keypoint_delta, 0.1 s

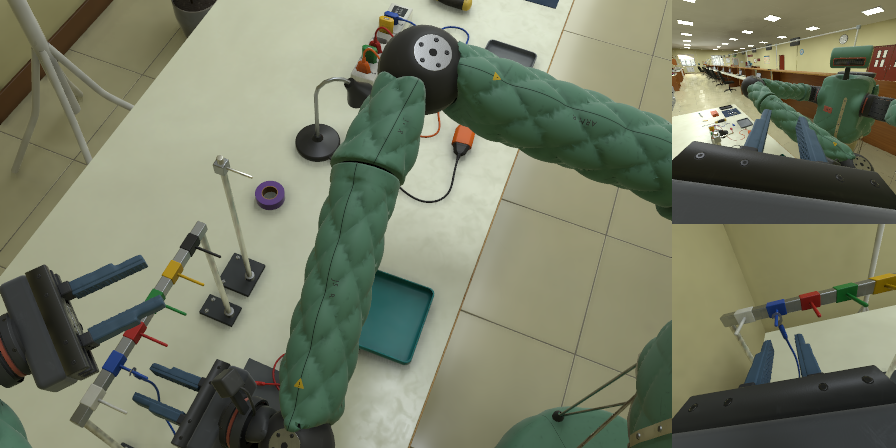R -234 814 253, -90 18 39, 40 0 92, 30. L -196 595 288, 88 -3 47, 47 24 -85, 36. Camera 1079, 0 86 52, 100 0 0

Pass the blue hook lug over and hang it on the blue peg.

R528498487487497473511498528 L500500500
